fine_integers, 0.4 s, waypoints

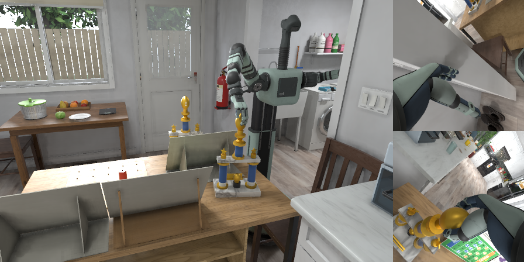R 524 -535 1154, -1 0 -100, 99 -10 -1, 44, tips 12 9 104, 20 65 105, 5 65 105, -8 34 52. L 217 400 1048, 0 1 -100, -77 64 0, 81, tips 13 10 103, 18 -89 104, 3 -90 105, -11 -90 102. Base. Camera 1507 -1069 1507, -89 29 -34, 31 95 1
52434,-53478,115356,-23280,-21008,64,4399,1156,883,10449,2044,6543,10529,491,6540,10522,-816,3373,5176,21729,40020,104802,-13351,28341,114,8060,1262,1031,10331,1773,-8902,10426,337,-8950,10525,-1055,-9012,10209,0,0,0

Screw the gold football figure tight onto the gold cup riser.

52434,-53478,115356,-30197,-8587,274,2990,1481,3666,9945,1889,5219,10311,483,5198,10179,-815,3373,4909,21767,40059,104788,-13348,28346,93,8060,1262,1029,10332,1773,-8900,10427,337,-8949,10526,-1055,-9013,10209,-17,-1,0
